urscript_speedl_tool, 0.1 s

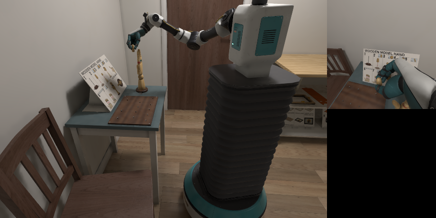R -202 283 1298, -9 79 -61, -99 1 15, 9, tips 15 33 124, 24 57 125, 6 57 125, -10 42 56, -22 42 51. Base. Camera 1366, -1 50 87, 100 2 0

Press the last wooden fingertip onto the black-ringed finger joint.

speedl(in_tool([-0.164, 0.037, -0.127, -0.07, -0.03, 0.13]), a=5)
rq_move(255)
set_thumb([0.000, 0.000, 0.000])
set_index([0.000, 0.000, 0.000])
set_middle([0.000, 0.000, 0.000])
set_ring([0.000, 0.000, 0.000])
set_little([0.000, 0.000, 0.000])
set_base([0.000, 0.000, 0.00])
